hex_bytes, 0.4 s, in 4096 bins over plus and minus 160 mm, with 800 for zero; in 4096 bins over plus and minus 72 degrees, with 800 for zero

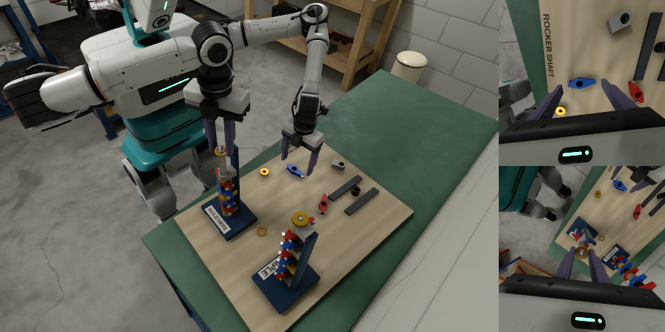R -64 508 491, 0 100 0, 93 0 -38, 33. L 172 775 671, 0 100 -1, 75 0 -66, 96. Base. Camera 835, 0 76 65, 100 -1 0

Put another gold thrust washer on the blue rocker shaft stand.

807800B07800800800FFF7EF7F98B78008008003F5800800800
